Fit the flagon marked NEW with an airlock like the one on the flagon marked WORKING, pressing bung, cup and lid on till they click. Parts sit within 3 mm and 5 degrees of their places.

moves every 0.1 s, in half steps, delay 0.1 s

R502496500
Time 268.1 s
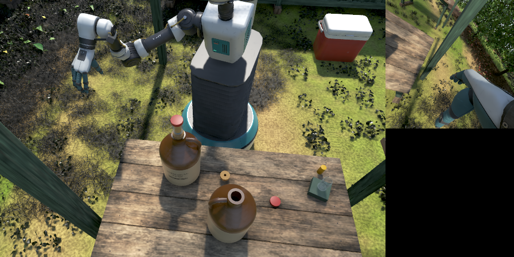C555 R393695450500600500462500407096t515488623i521606624m504606625r487607622l472604602e419712513

Rm500498500
Ri498500500m500481499r500489501l500498501
R504496502i496500500m500456485r500458494l502476507
Ri495500500m502445462r502437467l506446496
Rm502460457r503450448l507440468
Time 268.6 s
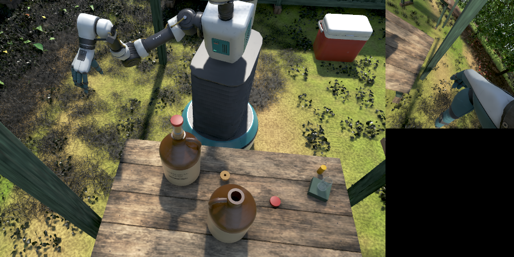C555 R393695450500600500462500407085t515488623i518605624m504571617r487576620l473588608e419712513

Ri498500500m502483470l505462455
Rl501489465
Rm500499494l500500486
Rt500501500i500499500m500500495r500501495l500501494
R492492499t500512501i500489501
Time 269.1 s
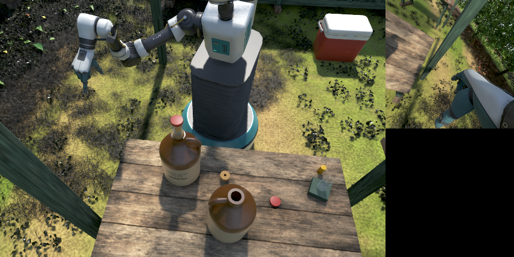C555 R393695450500600500462500407072t515488623i515605624m506543578r490539571l478538563e419712513

R477486493498498500500t500515501i500487501
R459478487496496498500t500515501i500485501
R446470483496496498500t500513500i500487500
R436456480t500509500i500490500m500500499r500500499l500500499
R435442475t501530496i502471496m500500497r500500497l501501498
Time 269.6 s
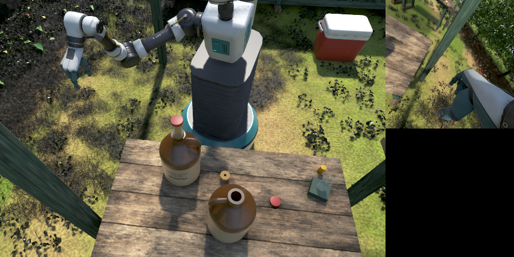C555 R383690447502600498465499406041t515508624i516584625m506544574r490540566l479539560e420707507

R441428474t500512499i500489499m500500499r500500499l500500499
R450418478t500495500i499506500m500500501r500500501l500500501
R460416485502502502500
R469420492501504504500i499510501
R478430495
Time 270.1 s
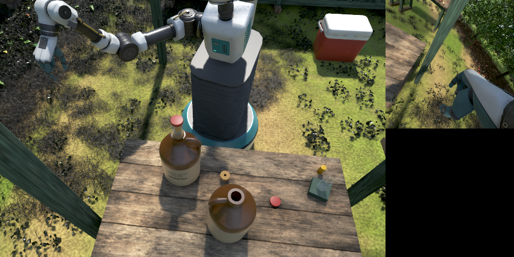C555 R369672441503600499464500407034t515513624i515580625m506544574r490540566l478539560e425681489

R482442496501504504500
R490460497501502504500
R498480500501502504500
hold
hold
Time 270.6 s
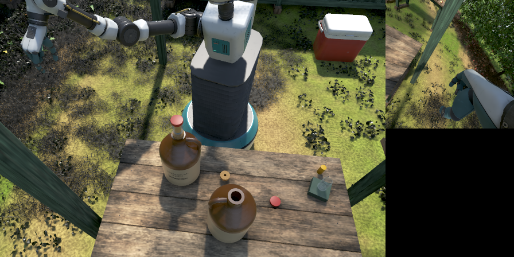C555 R365662440500600500463500407037t515511624i515582625m506544574r490540566l478539560e430660487

hold
R506496503
hold
B500500502
B499500508
B498500517
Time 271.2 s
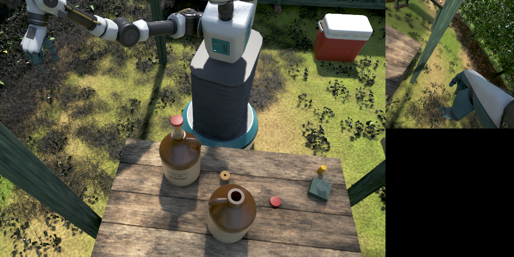C555 R365662439500600500463500407037t515511624i515582625m506544574r490540566l478539560e430661486

B497499525
B497499533
B496499540
B495499547
B494499554
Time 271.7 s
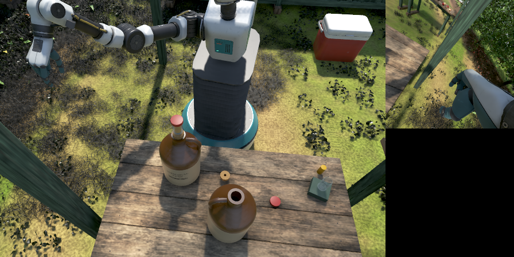C555 R379662420500600500474500403037t515511624i515582625m506544574r490540566l478539560e436661476

B494499561
B493498566
B493498570
B492498575
B492498576
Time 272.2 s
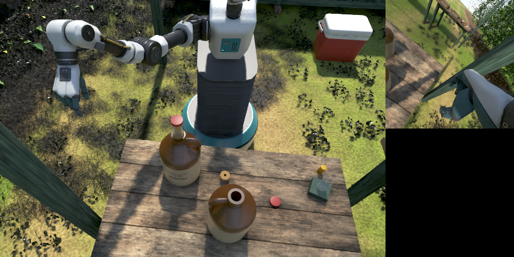C555 R413662387500600500499500400037t515511624i515582625m506544574r490540566l478539560e454661456

B492498579
B492498581
B492498582
B492498581
B492498581
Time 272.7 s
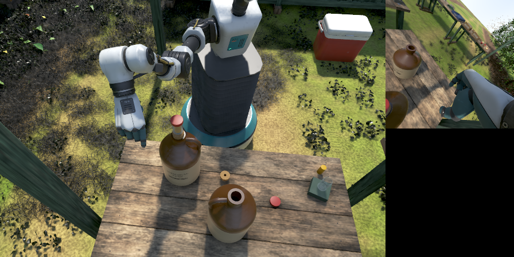C555 R466662359500600500529500404037t515511624i515582625m506544574r490540566l478539560e483661438

B492498579
B492498576
B492498571
B493499568
B494499564
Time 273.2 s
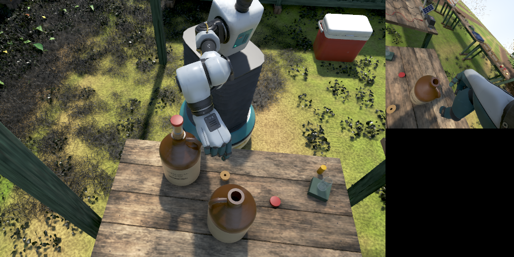C555 R520662349500600500555500417037t515511624i515582625m506544574r490540566l478539560e516661429

B494499558
B494498551
B495499544
B496499536
B497499529
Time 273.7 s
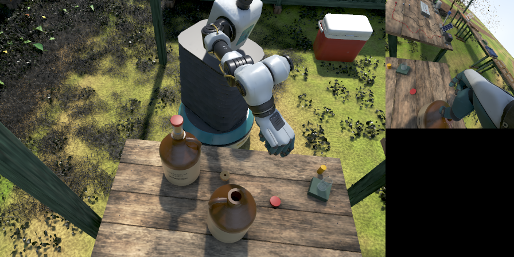C555 R559662351500600500571500429037t515511624i515582625m506544574r490540566l478539560e540661429

B498500521
B499500513
hold
hold
B500500500
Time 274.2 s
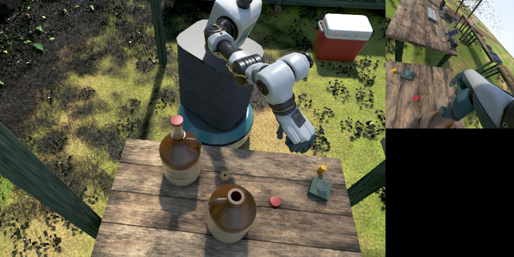C555 R570662353500600500574500433037t515511624i515582625m506544574r490540566l478539560e548661430

E491499
E469496
E438492
E405488
E378485
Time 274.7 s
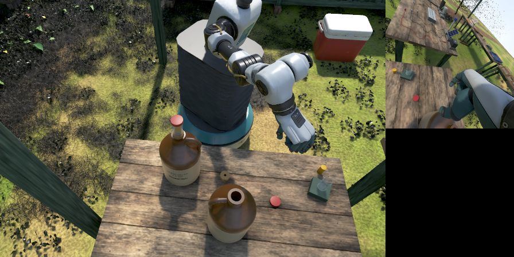C555 R570662353500600500574500433037t515511624i515582625m506544574r490540566l478539560e548661430

E360483
E355482
E361483
E380485
E408489
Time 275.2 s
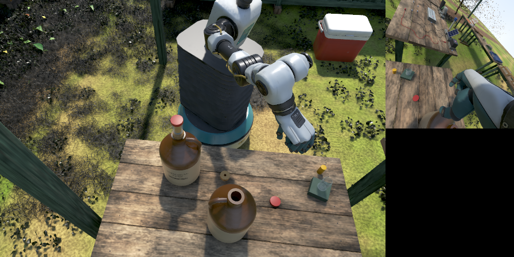C555 R570662353500600500574500433037t515511624i515582625m506544574r490540566l478539560e548661430

E444493
hold
hold
hold
hold
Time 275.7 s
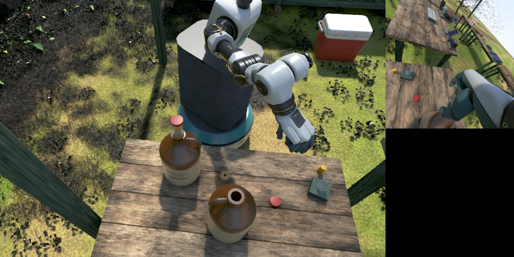C555 R570662353500600500574500433037t515511624i515582625m506544574r490540566l478539560e548661430

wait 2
R494514509500506498500
R489532512503514497500
R485548511505522495500
R485550509506528493500
R485552509506534493500
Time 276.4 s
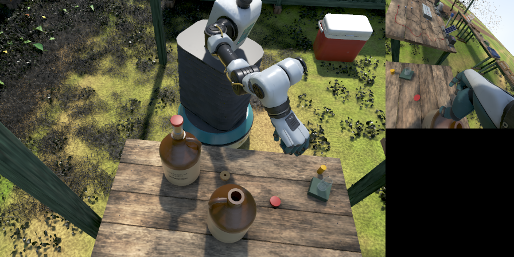C555 R568668354502600502568500427037t515511624i515582625m506544574r490540566l478539560e546673427

R487554509506536493500
R488552507506536491500
R486550505506538491500
R488546505505538489500
R488548507503538488500
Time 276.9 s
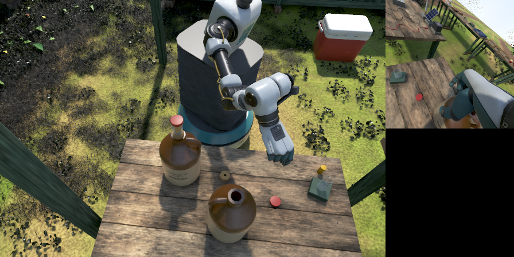C555 R565683355511599505541500409037t515511624i515582625m506544574r490540566l478539560e539694425

R487546509503536488500
R487544509503536488500
R487544509503536488500
R487546509501536488500
R485544511501536488500
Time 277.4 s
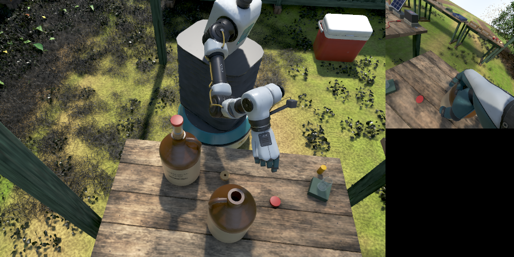C555 R562696356522597502508500400037t515511624i515582625m506544574r490540566l478539560e528710428

R485544513499538487500
R484544515497538487500
R484546517497536487500
R482544516497536487500
R481544518497536487500
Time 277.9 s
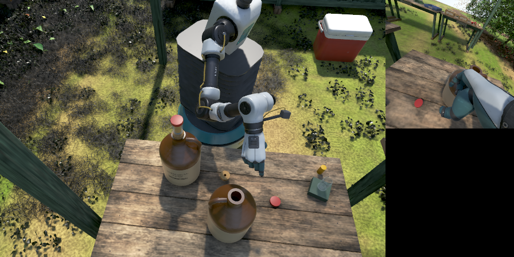C555 R559709358532594491475499403037t515511624i515582625m506544574r490540566l478539560e513721433

R483546520495536486500
R480546522493536486500
R480548524493536486500
R477548525491536487500
R475550527491534487500
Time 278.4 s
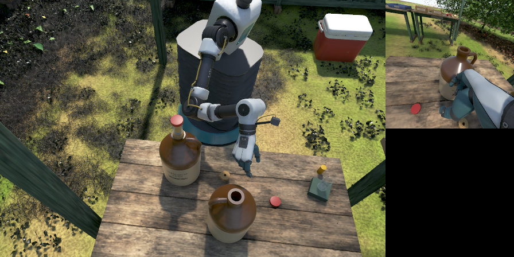C555 R554722363538589474445500417037t515511624i515582625m506544574r490540566l478539560e499727440

R474552529491534487500
R471554532489536487500
R471558536486534488500
R467562541484534488500
R464566547484532488500
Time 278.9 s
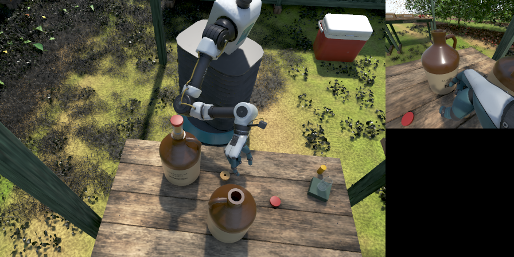C555 R547735369537582456423500436037t515511624i515582625m506544574r490540566l478539560e489733449

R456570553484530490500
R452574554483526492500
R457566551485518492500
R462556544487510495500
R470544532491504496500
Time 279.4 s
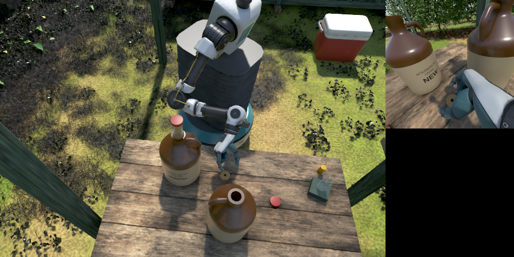C555 R535755381529570434409500459037t515511624i515582625m506544574r490540566l478539560e480741466

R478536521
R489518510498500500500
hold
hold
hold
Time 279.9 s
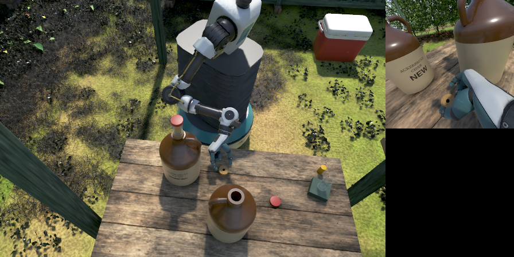C555 R530763386529566431408500461037t515511624i515582625m506544574r490540566l478539560e474741473

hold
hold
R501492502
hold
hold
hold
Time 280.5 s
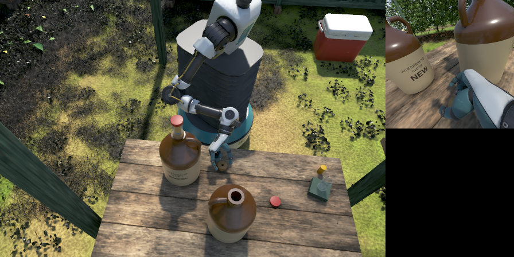C555 R530762386529566431408500461037t515511624i515582625m506544574r490540566l478539560e474740473

R499494522500502500500
R496492542502506500500
R495490552502508500500
R495490554504510501500
R496498542503508503500
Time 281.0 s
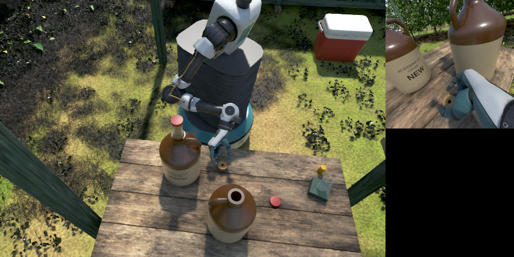C555 R530762391527566430407500463037t515511624i515582625m506544574r490540566l478539560e474743477

R499504529
R501504515500502500500
hold
hold
hold
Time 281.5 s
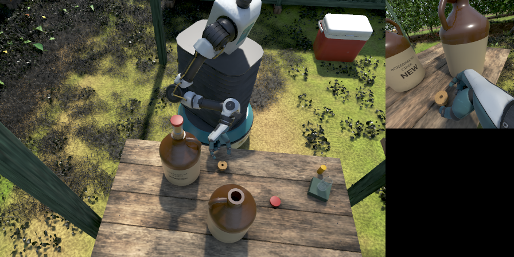C555 R529762399524568430405500468037t515511624i515582625m506544574r490540566l478539560e477748483

hold
R499508487
R500522475
R501530471
R504532474
R505526479
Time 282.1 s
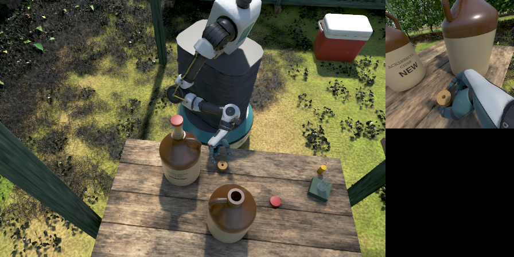C555 R529768394523568431405500468037t515511624i515582625m506544574r490540566l478539560e479748482

R505520487
R503508495
hold
R500496502
hold
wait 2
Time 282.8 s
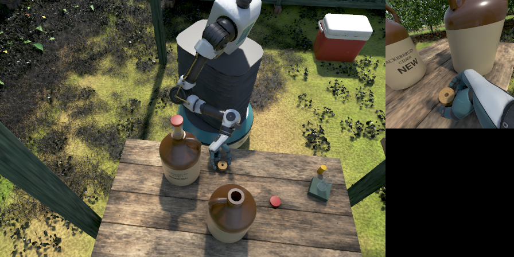C555 R530772391524568430405500468037t515511624i515582625m506544574r490540566l478539560e482751483

R500496500t500507500i500494500
R500494500t500512500i500488500
Rt500504500i500498500
R501492502t500508499i501493499m500500499r500500498l501500498
R502482500t500501500m501500500r500500499l501500500
R504470499t500508499i501488498m500500498r500500498l500500498
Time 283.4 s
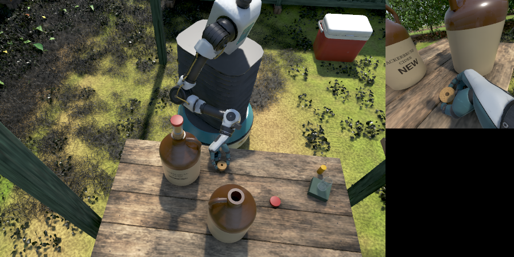C555 R530771391524568431405500468024t515520624i515575625m506544574r490540565l479539559e482751482

R510456494t501514497i501484497m500500497r500500497l500500497
R520444486t501517497i501484497
R527428476t502518497i502484497m500500497r500500497l501501497
R531418466m500500497r500500497
R530408460500498500500i502483496m500500497l501501498
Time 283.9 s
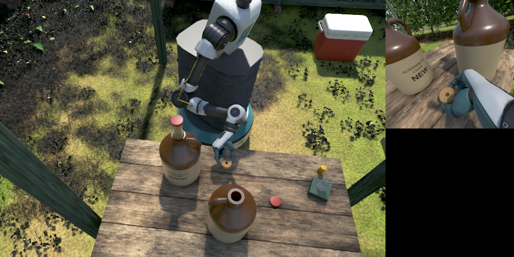C555 R535758387524568430405500468023t515520624i515573625m506544570r490540561l479540555e485750475

R526406455t501516496m500500497r500500497l500500498
R518404451
R512404450498498500500m500500497r500501498l500500498
R505402448498496500500
R496406448
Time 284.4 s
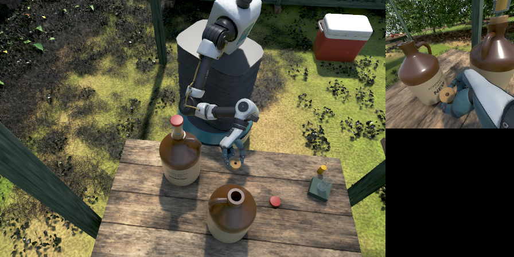C555 R540734373525568431406500466023t515520624i515572625m506544565r491541558l479540552e495743457

R489408446m500501498r499501499l500501499
R485408445500498500500
R477410443
R470412445498498500500r500501499l500501500
R466418446498498501500
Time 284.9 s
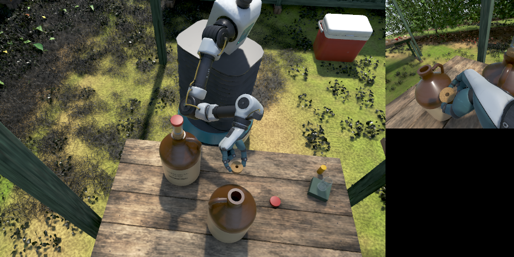C555 R536711358526568432407500464023t515520624i515572625m506545563r490542557l478541551e497728442

R467426451
R468438455500498500500
R472450462
R479460470
R487472476
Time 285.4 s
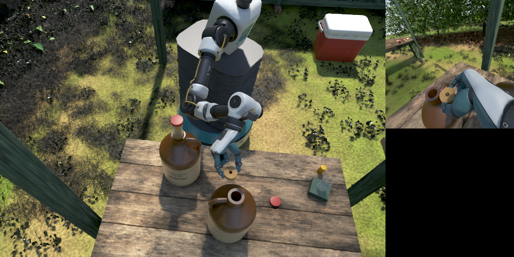C555 R528695345527568432407500463023t515520624i515572625m506545563r490542556l478542551e499717434

R495484488
R499492498
hold
hold
hold
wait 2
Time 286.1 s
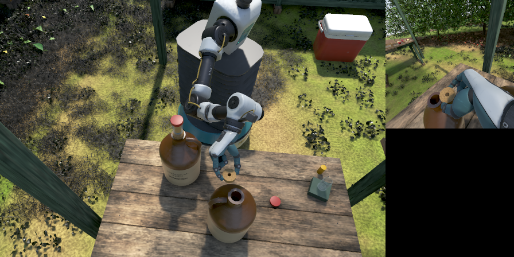C555 R526692343527568432407500463023t515520624i515572625m506545563r490542556l478542551e503716433

R499496506t500516497r500501499
hold
R499496504
hold
hold
R504496491
